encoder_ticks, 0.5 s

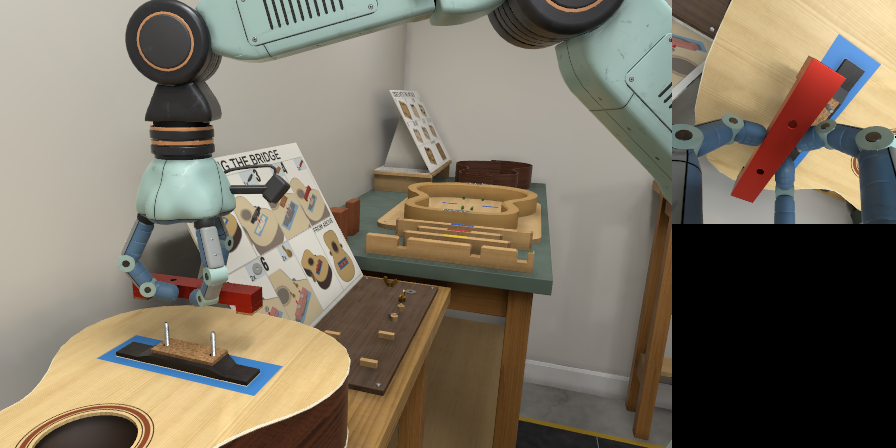R joints -20 29 66 -4 74 -69, 540 195 142, -1 0 -100, 0 100 0, 27, tips 0 -26 133, 15 10 132, -17 11 132. Torso joints 154. Base. Camera 225 628 354, 33 -91 -24, -94 -35 2
1817,2380,2802,2000,2894,1267,27,0,-26,133,15,10,132,-17,11,132,154,0,0,2048

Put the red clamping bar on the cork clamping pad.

1798,2377,2817,1994,2879,1293,12,0,-20,130,14,5,130,-18,7,131,154,0,0,2048
